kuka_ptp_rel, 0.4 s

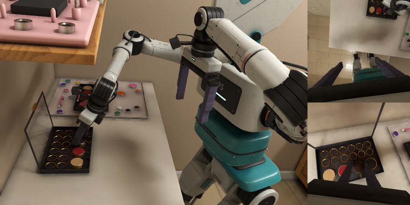R joints 100 29 -111 89 -104 77 101, 581 -203 33, 31 -24 -92, -61 -79 0, 42. L joints 126 25 -79 109 -50 101 -89, 291 64 293, 0 0 -100, 0 -100 0, 128. Torso joints 302. Base. Camera 713 643 683, -40 -78 -49, -91 40 11

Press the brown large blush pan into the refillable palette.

R: PTP_REL {A1 -1.15, A2 -0.31, A3 -0.36, A4 -0.60, A5 -0.78, A6 -0.87, A7 0.25}
R: GRIP(31.9)
L: PTP_REL {A1 -0.14, A2 -0.07, A3 -0.11, A4 -0.23, A5 -0.13, A6 0.04, A7 -0.20}
